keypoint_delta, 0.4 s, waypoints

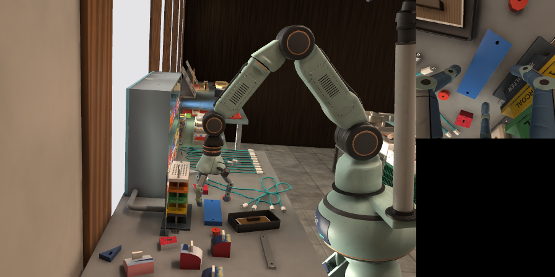R 37 515 1236, 1 100 -1, -100 1 -1, 100, tips 0 -58 147, 50 29 146, -50 29 147. Base. Camera 577, 2 25 97, 100 -7 0

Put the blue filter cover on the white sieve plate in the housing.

R501516501495501499504500499t500500500i500500500m500500500 B500500500
